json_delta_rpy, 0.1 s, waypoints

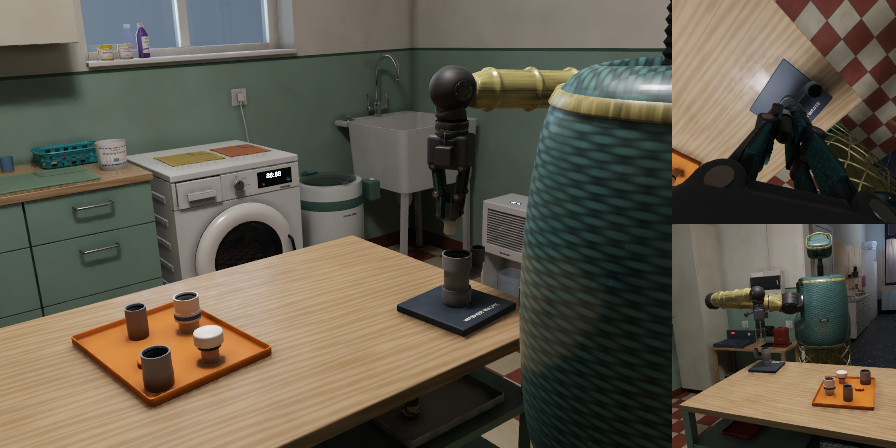R 473 -371 209, 1 1 -100, -100 -9 -1, 15. Base. Camera -33 770 561, 54 -79 -29, -83 -55 -4

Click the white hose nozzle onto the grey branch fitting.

{"arm": {"position": {"x": -40.8, "y": -49.4, "z": -19.5}, "rotation": {"roll": -0.7, "pitch": 0.3, "yaw": -0.8}, "grip": 0.01}, "base": {"forward": 0.5, "left": 0.0, "turn_left": 0.0}}
